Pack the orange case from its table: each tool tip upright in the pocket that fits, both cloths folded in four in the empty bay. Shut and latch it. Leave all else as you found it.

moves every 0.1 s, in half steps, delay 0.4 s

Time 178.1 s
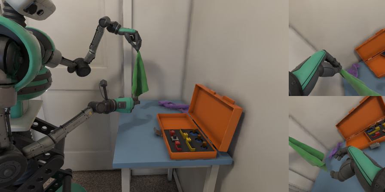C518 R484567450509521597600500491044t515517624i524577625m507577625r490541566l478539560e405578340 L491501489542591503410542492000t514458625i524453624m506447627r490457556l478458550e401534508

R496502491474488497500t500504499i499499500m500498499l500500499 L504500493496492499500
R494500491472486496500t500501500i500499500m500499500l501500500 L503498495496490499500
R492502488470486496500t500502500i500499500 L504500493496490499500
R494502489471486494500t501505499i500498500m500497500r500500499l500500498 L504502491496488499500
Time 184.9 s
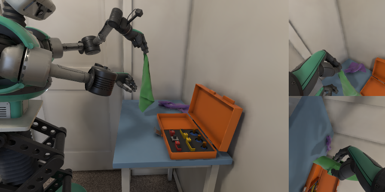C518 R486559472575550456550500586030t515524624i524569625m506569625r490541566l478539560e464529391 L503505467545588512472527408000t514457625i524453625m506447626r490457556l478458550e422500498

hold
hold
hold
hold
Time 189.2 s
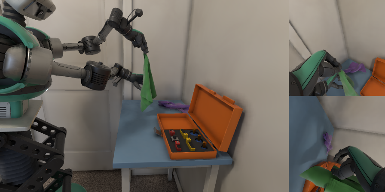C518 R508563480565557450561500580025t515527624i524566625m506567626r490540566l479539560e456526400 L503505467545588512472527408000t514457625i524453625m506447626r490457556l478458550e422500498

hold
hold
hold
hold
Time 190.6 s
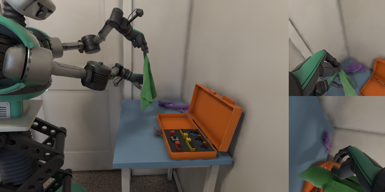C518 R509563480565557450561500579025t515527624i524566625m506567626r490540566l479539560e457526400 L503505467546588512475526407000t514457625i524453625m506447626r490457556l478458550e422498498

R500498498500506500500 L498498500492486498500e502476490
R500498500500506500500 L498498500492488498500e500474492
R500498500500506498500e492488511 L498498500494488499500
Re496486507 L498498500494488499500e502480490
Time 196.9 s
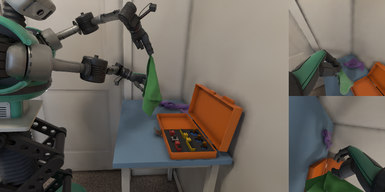C518 R508562479560557444568500573025t515527624i524566625m506567626r490540566l479539560e454521404 L509505457546588512503512401000t514457625i524453625m506448626r490457556l478458550e425472482

hold
hold
hold
hold
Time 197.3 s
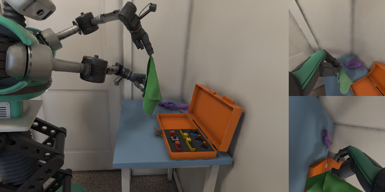C518 R508562479560557444568500573025t515527624i524566625m506567626r490540566l479539560e454521404 L509505457546588512503512401000t514457625i524453625m506448626r490457556l478458550e425472482

hold
hold
hold
hold
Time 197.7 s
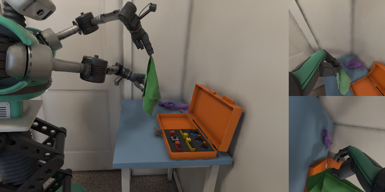C518 R508562479560557444568500573025t515527624i524566625m506567626r490540566l479539560e454521404 L509505457546588512503512401000t514457625i524453625m506448626r490457556l478458550e425472482

hold
hold
hold
hold
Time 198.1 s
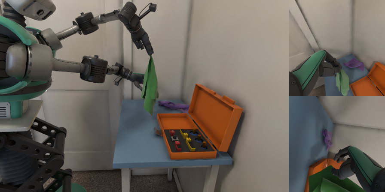C518 R508562479560557444568500573025t515527624i524566625m506567626r490540566l479539560e454521404 L509505457546588512503512401000t514457625i524453625m506448626r490457556l478458550e425472482

hold
hold
hold
hold
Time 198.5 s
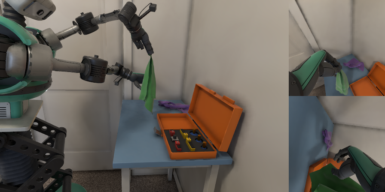C518 R508562479560557444568500573025t515527624i524566625m506567626r490540566l479539560e454521404 L509505457546588512503512401000t514457625i524453625m506448626r490457556l478458550e425472482

hold
hold
hold
hold
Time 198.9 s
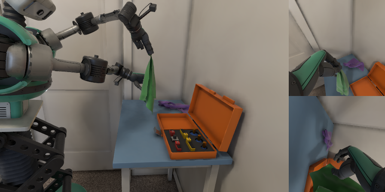C518 R508562479560557444568500573025t515527624i524566625m506567626r490540566l479539560e454521404 L509505457546588512503512401000t514457625i524453625m506448626r490457556l478458550e425472482

hold
hold
hold
hold
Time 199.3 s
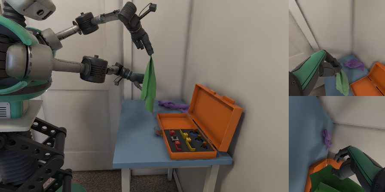C518 R508562479560557444568500573025t515527624i524566625m506567626r490540566l479539560e454521404 L509505457546588512503512401000t514457625i524453625m506448626r490457556l478458550e425472482

hold
hold
hold
hold
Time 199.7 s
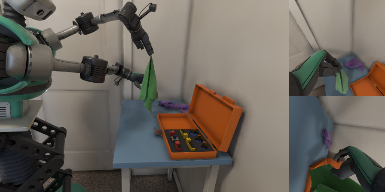C518 R508562479560557444568500573025t515527624i524566625m506567626r490540566l479539560e454521404 L509505457546588512503512401000t514457625i524453625m506448626r490457556l478458550e425472482

hold
hold
hold
hold
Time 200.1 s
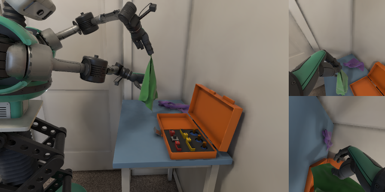C518 R508562479560557444568500573025t515527624i524566625m506567626r490540566l479539560e454521404 L509505457546588512502512401000t514457625i524453625m506448626r490457556l478458550e425472482

hold
hold
hold
hold
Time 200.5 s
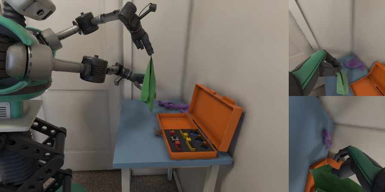C518 R508562479560557444568500573025t515527624i524566625m506567626r490540566l479539560e454521404 L509505457546588512503512401000t514457625i524453625m506448626r490457556l478458550e425472482

hold
hold
hold
hold
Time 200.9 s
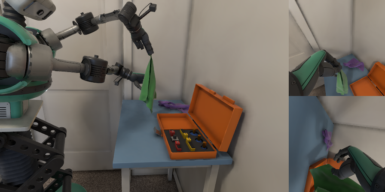C518 R508562479560557444568500573025t515527624i524566625m506567626r490540566l479539560e454521404 L509505457546588512503512401000t514457625i524453625m506448626r490457556l478458550e425472482

hold
hold
hold
hold
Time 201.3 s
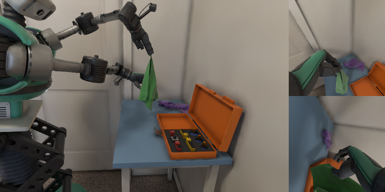C518 R508562479560557444568500573025t515527624i524566625m506567626r490540566l479539560e454521404 L509505457546588512503512401000t514457625i524453625m506448626r490457556l478458550e425472482

hold
hold
hold
hold
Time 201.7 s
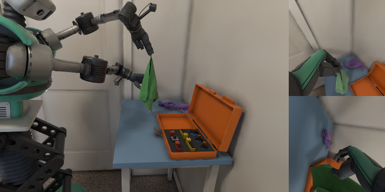C518 R508562479560557444568500573025t515527624i524566625m506567626r490540566l479539560e454521404 L509505457546588512502512401000t514457625i524453625m506448626r490457556l478458550e425472482

hold
hold
hold
hold
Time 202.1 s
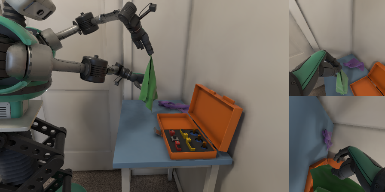C518 R508562479560557444568500573025t515527624i524566625m506567626r490540566l479539560e454521404 L509505457546588512502512401000t514457625i524453625m506448626r490457556l478458550e425472482

hold
hold
hold
hold
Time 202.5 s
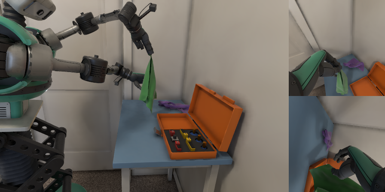C518 R508562479560557444568500573025t515527624i524566625m506567626r490540566l479539560e454521404 L509505457546588512503512401000t514457625i524453625m506448626r490457556l478458550e425472482

hold
R494498499502494500500
R486498499502490500500
R476498497500482502500
R464498495500476502500
R455496490503474505500
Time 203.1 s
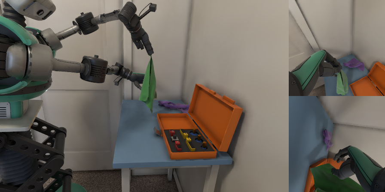C518 R508562479560557444568500573025t515527624i524566625m506567626r490540566l479539560e454521404 L509505457546588512503512401000t514457625i524453625m506448626r490457556l478458550e425472482

R446496486504476509500
R435496480505480513500
R428496475508486518500
R433496468512492521500
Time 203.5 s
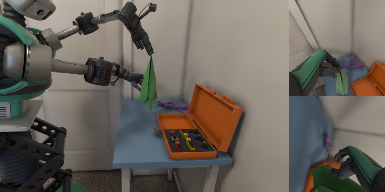C518 R504562479567558453558500582025t515527624i524566625m506567626r490540566l479539560e461522397 L509505457546588512502512401000t514457625i524453625m506448626r490457556l478458550e425472482

R444498464513498523500e520512461
R463496462513504525500
R476496460513508527500
R482498457515510528500
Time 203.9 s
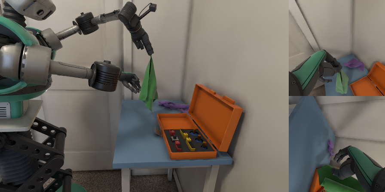C518 R490561476568566467544500590025t515527624i524566625m506566626r490540566l479539560e468524388 L509505457546588512502512401000t514457625i524453625m506448626r490457556l478458550e425472482

R486498458515510528500
R486498458515508528500
R484496458515508528500
R484496458515510528500
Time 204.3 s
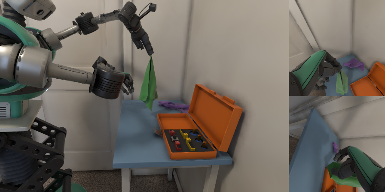C518 R481561468554580474545498589025t515527624i524566625m506566626r490540566l479539560e473528378 L509505457546588512502512401000t514457625i524453625m506448626r490457556l478458550e425472482

R486498458513510525500
R490498459513508525500
R496498460515508526500
R506496460517508526500
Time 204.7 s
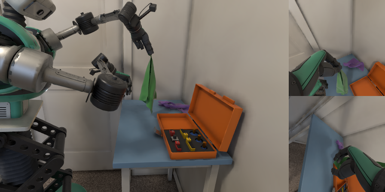C518 R477561459536592482551497586025t515527624i524566625m506566626r490540566l479539560e475533367 L509505457546588512502512401000t514457625i524453625m506448626r490457556l478458550e425472482

R515496460519508525500
R520494461520508523500e494510429
R524494464520508523500
R524494464519508525500
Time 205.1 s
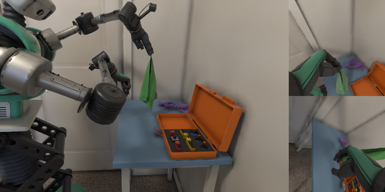C518 R474561451516598491557498582025t515527624i524566625m506566626r490540566l479539560e475538356 L509505457546588512502512401000t514457625i524453625m506448626r490457556l478458550e425472482

R524496464519508525500
R524496462520508523500
R524498462520508523500
R524498462519508525500
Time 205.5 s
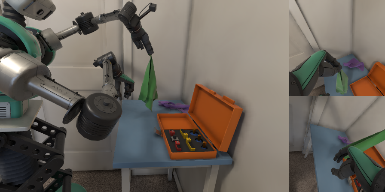C518 R478560443499600505562497578025t515527624i524566625m506566626r490540566l479539560e474541341 L509505457546588512502512401000t514457625i524453625m506448626r490457556l478458550e425472482

R524496464519508525500
R524496464520508523500
R524498464520506523500
R529498471520506523500
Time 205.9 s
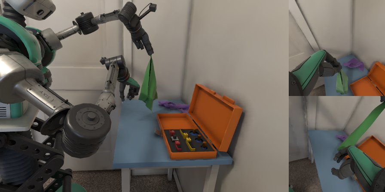C518 R482559436482596520567496574025t515527624i524566625m506566626r490540566l479539560e469543327 L509505457546588512502512401000t514457625i524453625m506448626r490457556l478458550e425472482

R534498483520506523500
R541500498522506523500
R549504510524506521500
R554504517524504521500
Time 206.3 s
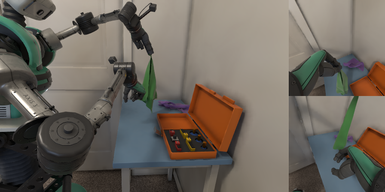C518 R487558428468588535571498570025t515527624i524566625m506566626r490540566l479539560e464543315 L509505457546588512502512401000t514457625i524453625m506448626r490457556l478458550e425472482

R555504522522504521500
R556502524523504519500
R554504524525504519500
R550504523523504519500
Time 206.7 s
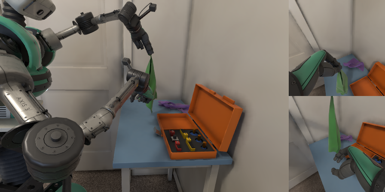C518 R495558428456574550574499567025t515527624i524566625m506566626r490540566l479539560e462544313 L509505457546588512502512401000t514457625i524453625m506448626r490457556l478458550e425472482

R547506520521504517500
R536502516516502514500
R522502511511502508500
R511500506
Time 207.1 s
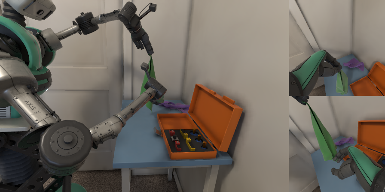C518 R507558433447557563576499565025t515527624i524566625m506566626r490540566l479539560e462549322 L509505457546588512503512401000t514457625i524453625m506448626r490457556l478458550e425472482

hold
hold
hold
hold
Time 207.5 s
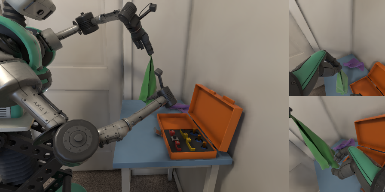C518 R515558437442543570577499564025t515527624i524566625m506566626r490540566l479539560e463552330 L509505457545588512503512401000t514457625i524453625m506448626r490457556l478458550e425472482

R498502500501504504500t500504500i500497501m500496500
R494506499503508507500t500505499i500499500m500497499r500500499l500500499
R490510500504514509500t500502500i500499500r499500500
R488516499508520512500t500502500i500498500m500498500r499500500e477514473
R486520499509522514500t500505499i500496499m500497499r500500499l500500499
